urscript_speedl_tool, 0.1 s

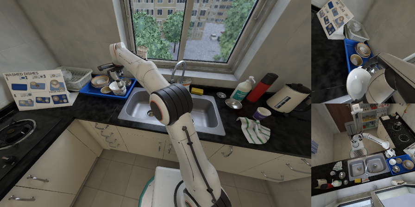R -285 450 642, 0 100 0, -65 1 76, 109, tips 21 2 177, 34 132 178, 9 132 178, -14 61 79, -31 60 72. Base. Camera 1480, 0 71 70, 100 0 0

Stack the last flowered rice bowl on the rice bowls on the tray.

speedl(in_tool([0.005, 0.005, 0.005, 0.00, 0.00, 0.00]), a=5)
rq_move(78)
set_thumb([0.000, 0.000, 0.000])
set_index([0.000, 0.000, 0.000])
set_middle([0.000, 0.000, 0.000])
set_ring([0.000, 0.000, 0.000])
set_little([0.000, 0.000, 0.000])
set_base([0.026, 0.291, -0.29])
